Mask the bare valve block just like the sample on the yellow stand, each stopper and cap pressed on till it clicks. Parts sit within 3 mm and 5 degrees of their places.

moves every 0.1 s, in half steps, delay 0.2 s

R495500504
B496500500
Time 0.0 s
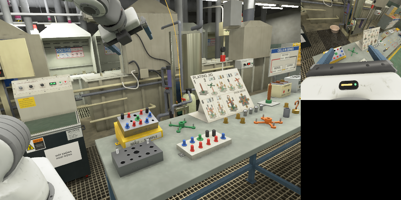C515 R485492401524541588594467490110e380445325

B486500500
B475500500
B470500500
B473500500
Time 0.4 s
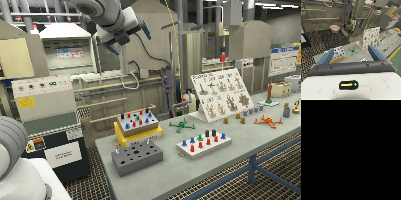C515 R482492398524542588594467490110e377445321

B483500500
hold
hold
hold
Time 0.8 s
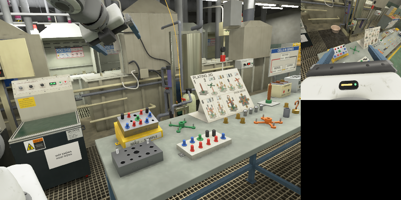C515 R477492393524542588594467490110e372445316

R497504508
hold
hold
hold
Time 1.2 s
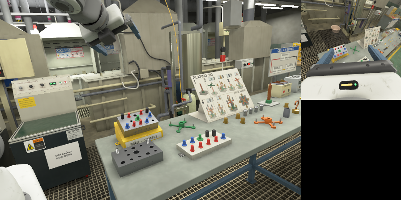C515 R476492393524542588594467490110e372445316

hold
R505506507500502500484
R520514511499504503468
R544526521496506506500
R565538529492510508460
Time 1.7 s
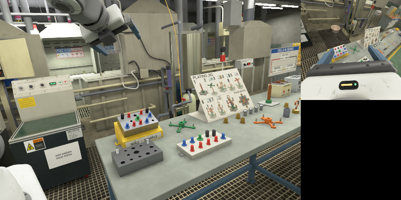C515 R477492393524542588594467490110e372445316

R582548535489514511466
R589550536488518514460
R596552535487522516468
R596552535487524516461
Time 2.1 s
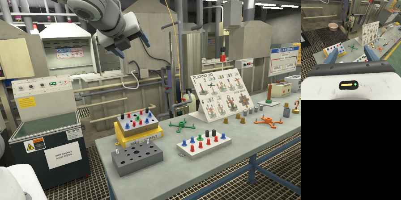C515 R491500397528547583595472484074e389441322

R596554535486526519500
R594554536484526520473
R596554535484528520500
R595552533484528520500
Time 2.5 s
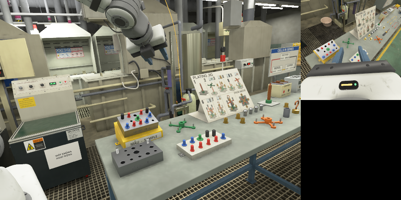C515 R510510403534558574594482471038e408441331

R593552534483528520500
R593554534483528520500
R593556534484528520500
R592558532484528520500
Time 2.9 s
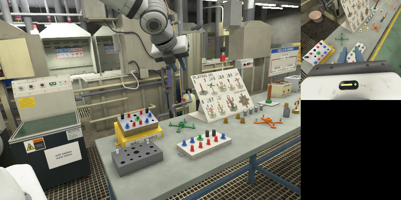C515 R527518409537569562590490458024e422444338

R591558531484526520500
R591560531486524517500
R590562531487522516500
R587564530488520514500
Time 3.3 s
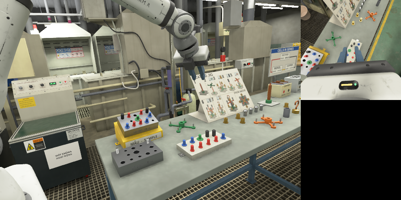C515 R546529415537580547582497443024e441453349

R579562527492518512500
R567558526492514508500
R549544518495508504500
R531532513
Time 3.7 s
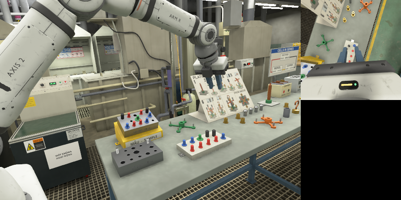C515 R566543420533587535572500431024e462472362

R516518506
R504508505
hold
R497502503
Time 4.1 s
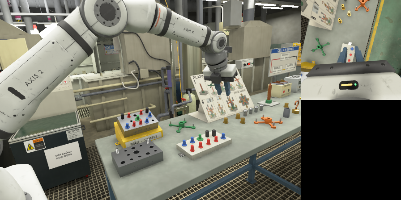C515 R572548422533589533571500430024e467478364

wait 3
R496504502
R494506502
hold
hold
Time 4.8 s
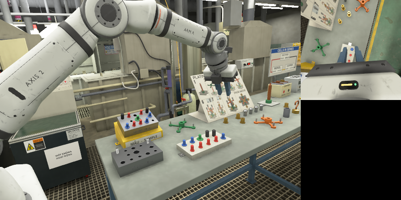C515 R572549422533588533571500430024e467478364

hold
hold
R496508502
R496520502e527536482
R496534502e527554482
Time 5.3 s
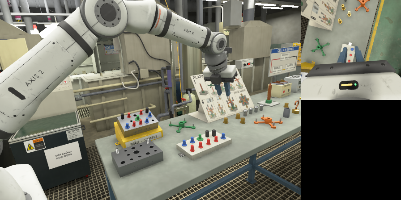C515 R572549423533588533571500430024e467478364

R497548503e527568482
R499554503e528568484
R496560502e528566484
R496556502e527564482
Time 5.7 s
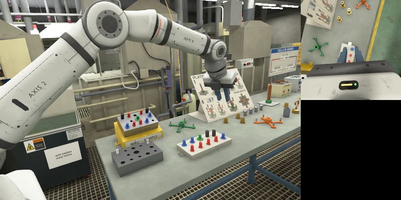C515 R572557423533588533571500430024e467486364

R496550502e525564483
R498546501e525564483
R498546501e525564483
R498546501e525564483
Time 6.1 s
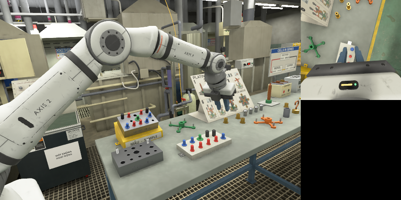C515 R572566423533588533571500430024e467493364

R496546502e525564483
R496550502e525564483
R496546502e525564483
R498550501e525566483
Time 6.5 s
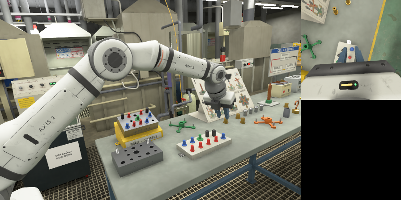C515 R572576423533588533571500430024e467505364

R498548501e525566483
R498548501e523564483
R496536502e522560484
R496522502e522548484
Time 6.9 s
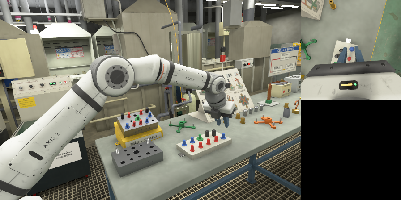C515 R572585423533588533571500430024e467512364

hold
hold
hold
hold
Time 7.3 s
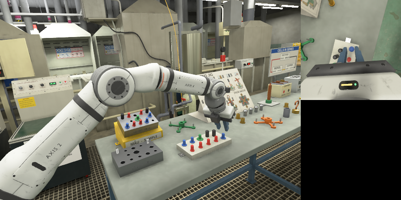C515 R572588423533588533571500430024e467518364

hold
R501514502
R504526505499502503500
R504540505
R499546503
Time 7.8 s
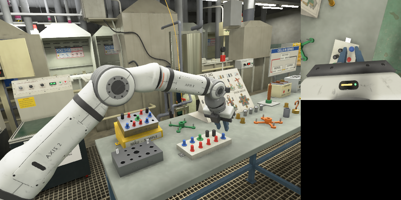C515 R572589423533588533571500430024e468519364

R496540500
R498528501
hold
hold
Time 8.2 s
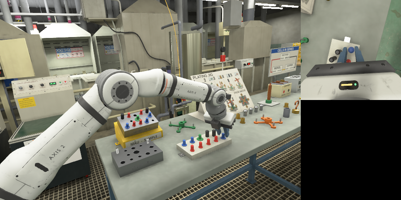C515 R572597423532589533570501429024e470521365

R496502502
R496502502499500498476
hold
R496502502500500500500
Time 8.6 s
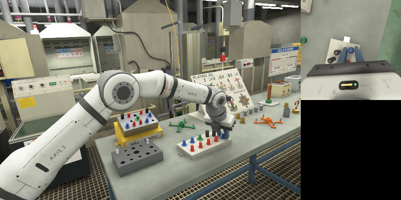C515 R572598423532589533570501429024e470522365

hold
R498504501
hold
R498496501
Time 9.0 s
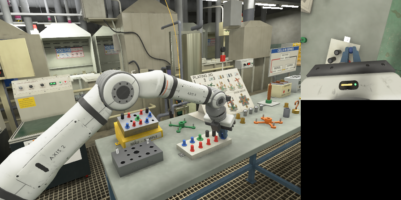C515 R572598423533589533571500429011e470521365

R498484501
R498458501
R496432502
R478420499
R445426493500496500500
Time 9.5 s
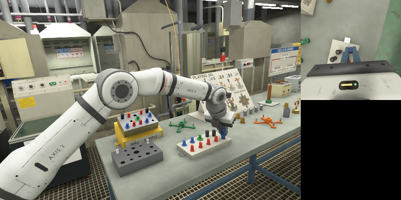C515 R573590423533589533571500429011e468520364

R413446485500492500500
R392470481498488501500
R381492481498484501500
R379500482498482501500
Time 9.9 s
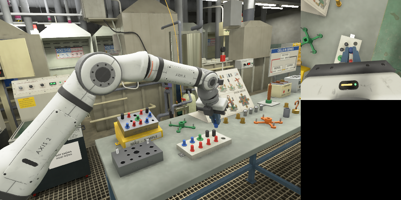C515 R558578420531588535574500433011e456505359

R378500480498480501500
R379502482499478503500
R379502482499476503500
R381502481498478501500
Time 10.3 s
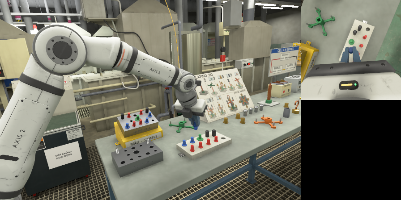C515 R534577416527588539582500443011e440493352

R379500482498480501500
R377500483498482501500
R384504482499484503500
R391510484499488503500
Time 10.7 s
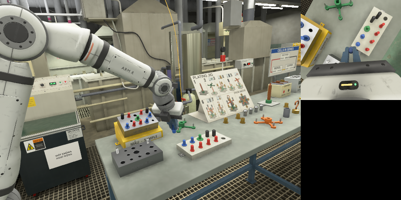C515 R511577412521588542590500456011e424485344

R412518488
R439526494498496501500
R469526498
R487518501
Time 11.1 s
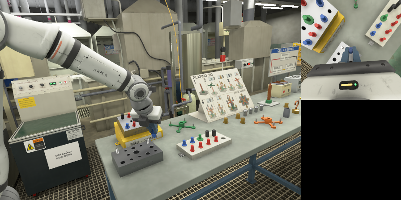C515 R493579409518588543592500461011e414482338

hold
hold
hold
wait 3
R497512503
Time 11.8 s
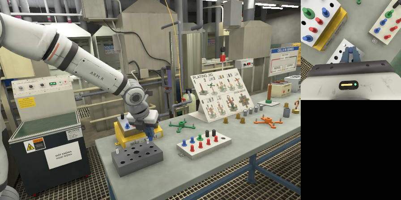C515 R492581409518588543592500461011e414482338

R499522503
R499532503
R498532501
R496528502
R499524503
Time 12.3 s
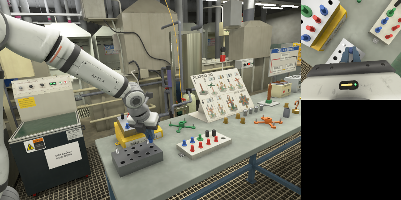C515 R492584409518589543592500461011e415483339

R499522503
R499522503
hold
R497506503
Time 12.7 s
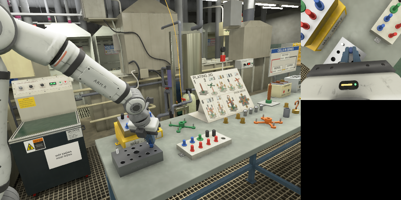C515 R492590409518589543592501461011e418483341

hold
hold
hold
hold
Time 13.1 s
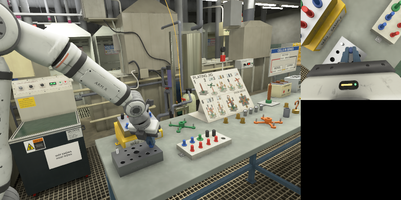C515 R491591409518588543592500461011e418483342

hold
R500502504
hold
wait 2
R499512503
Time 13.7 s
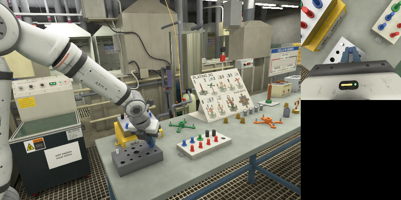C515 R492591409518588543592500461011e418483342

R500522504
R501530506
R501530508
R502534510
R502530510
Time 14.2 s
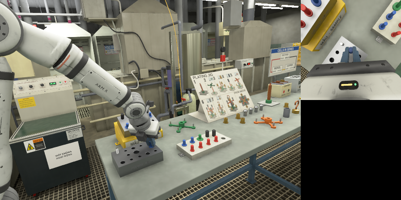C515 R492592409518588544592500461011e420484343

R501514506
R499500503
R499496503
hold
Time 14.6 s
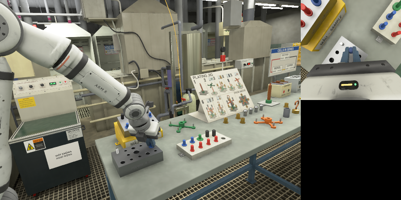C515 R492592409518588544592501461011e419484342

hold
R499496503498502501510
R499496503498502501509
hold
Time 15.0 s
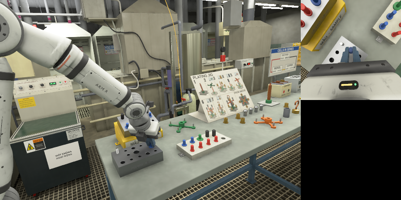C515 R491592409518588543592500461011e419484342

hold
R498502501
R497492503
R501480502
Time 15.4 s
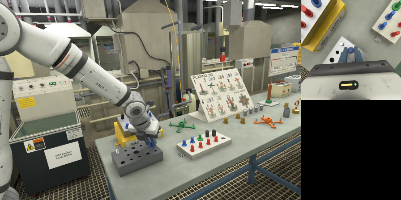C515 R492592409518588543592500461020e419484342

R518466506
R543460508500502500500
R574470514498508501500
R594488516498512501500
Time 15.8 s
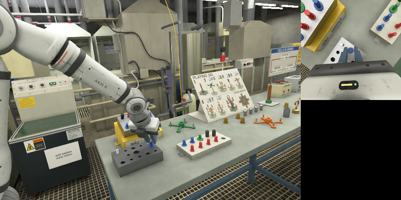C515 R494586409518589543592501461020e418483341

R606502518496516502500
R609506516498518501503
R607506517497520499500
R607506517497520499500
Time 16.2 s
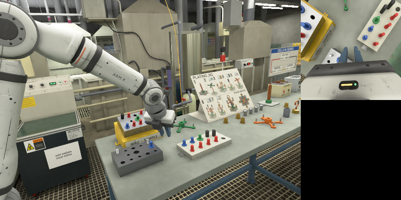C515 R510583411520589541589501455020e427486346

R606506518498520501500
R607504517498520501500
R607504517498518501500
R604506519497516499500
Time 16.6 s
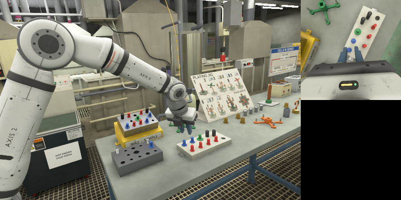C515 R532584414524590537582501443023e441493352

R597512517497512499500
R586516513499508498500
R561520511500504500500
R535522507
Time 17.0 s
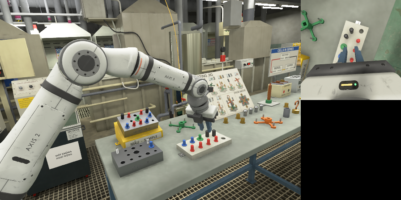C515 R556585417528590532575500434023e458507359

R513518505
hold
hold
hold
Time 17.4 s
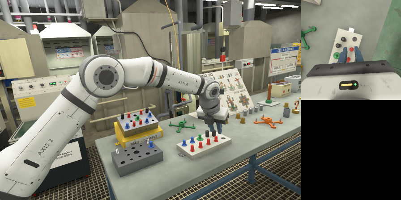C515 R563589418528590532575501433023e462511361

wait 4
R498504501
hold
hold
R496512502
R496522502
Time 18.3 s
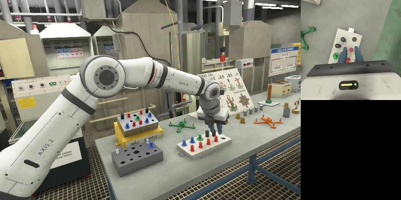C515 R563589418528590532575500433023e462511361

R496536502
R498542501
R498538501
R498526501
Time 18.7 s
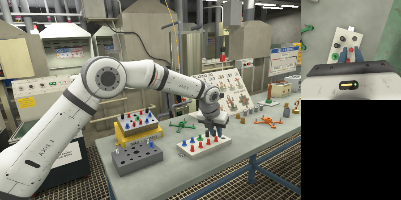C515 R562594418528590532575500433023e463512361

hold
R496506502
hold
R496502502500502500477
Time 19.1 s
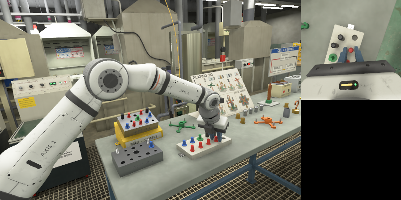C515 R562598418528590532575501433023e464513362

R498502501
hold
hold
hold
hold
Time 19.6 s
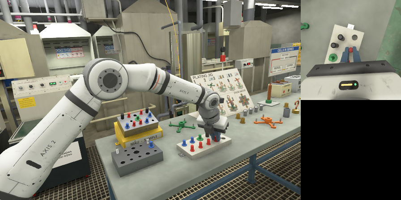C515 R562598418529590532574501433011e464513361

R496498502
R496486502
R498464501
R498442501
R486426502
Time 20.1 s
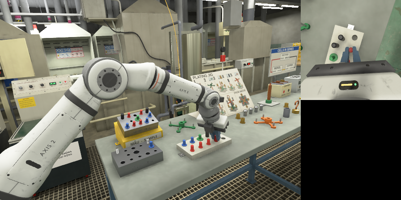C515 R562594418529590532574501433011e463512361

R463422500500498500500
R436438497498494501500
R411462495498492501500
R394486495498488501500
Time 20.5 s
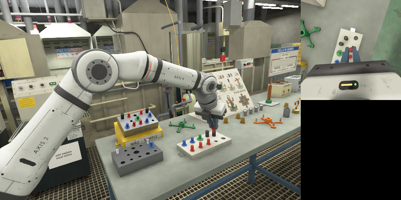C515 R556580418528590533575501434011e456505358

R387496496500484500500
R389500495500482500500
R389502495498482501500
R387502496498482501500
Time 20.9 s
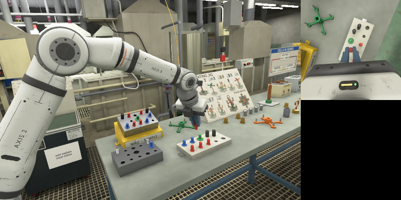C515 R535577416525590536581500442011e441494353

R387500496498480501500
R388500493499480503500
R389502495499482503500
R389502495498484501500
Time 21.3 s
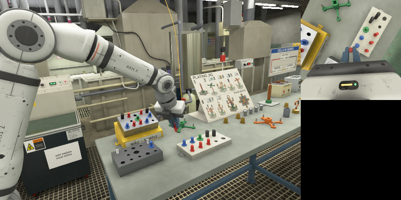C515 R513577415521590538588500453011e427487347

R387502496498484501500
R391504494498488501500
R400510495499492503500
R423518498
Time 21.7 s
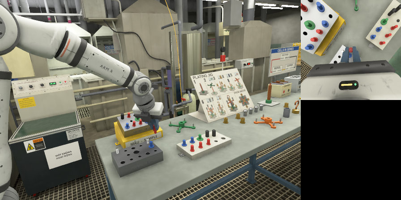C515 R492577413516590540593500463011e414482340

R450526500
R475526502498498501500
R488516503
hold
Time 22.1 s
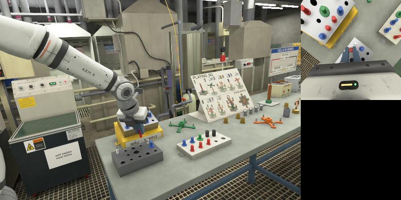C515 R480580413515590541594500465011e410481337

hold
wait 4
R498512501
R497522499
R498532501
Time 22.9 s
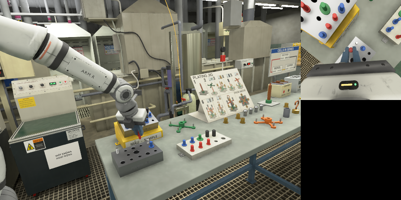C515 R480581413515590541594500465011e410481337

R497534503
R497530503
R496526502
R498522501
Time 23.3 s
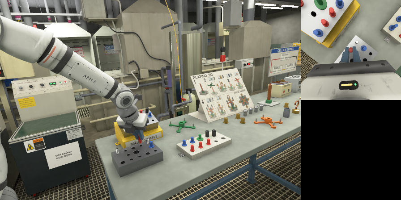C515 R480587412515590541594500465011e412482339

R499520503
hold
R497506503
hold
